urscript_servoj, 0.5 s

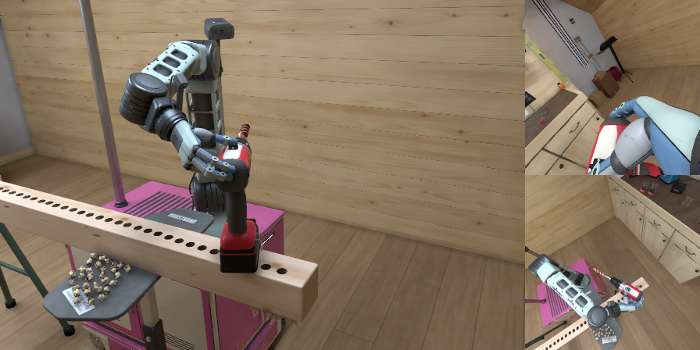R joints 47 6 -20 92 63 61 5, 663 -524 1169, 75 51 -41, 44 -86 -26, 80, tips 14 -9 103, 20 81 106, 5 85 105, -9 33 56, -18 33 50. Camera 1095 -1138 1446, -47 79 -39, 87 50 -4
servoj([0.8237, 0.1062, -0.3561, 1.6089, 1.1013, 1.0601, 0.0906])
rq_move(3)
set_thumb([0.014, -0.009, 0.103])
set_index([0.020, 0.081, 0.106])
set_middle([0.005, 0.085, 0.105])
set_ring([-0.009, 0.033, 0.056])
set_little([-0.018, 0.033, 0.050])

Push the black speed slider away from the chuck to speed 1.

servoj([0.8277, 0.1220, -0.3591, 1.5844, 1.1023, 1.0696, 0.0975])
rq_move(89)
set_thumb([0.013, 0.011, 0.106])
set_index([0.020, 0.070, 0.106])
set_middle([0.005, 0.074, 0.105])
set_ring([-0.009, 0.033, 0.053])
set_little([-0.018, 0.033, 0.048])
